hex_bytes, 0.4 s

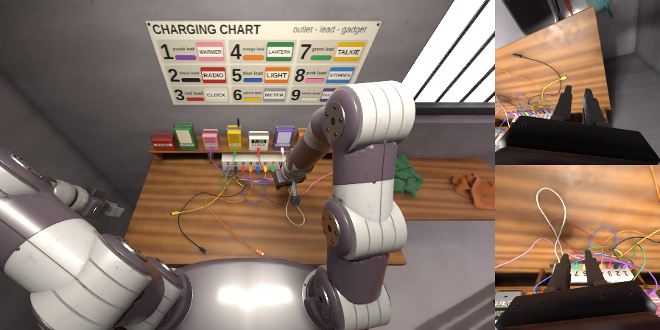R 130 640 406, -5 96 26, -97 1 -23, 29. L -418 595 284, 20 95 25, -87 5 49, 24. Base. Head 0 52. Camera 1621, 0 79 61, 100 0 0

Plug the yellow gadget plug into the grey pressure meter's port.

759C9782D7197E64A5B1E803803800800800800BF9800800800800800
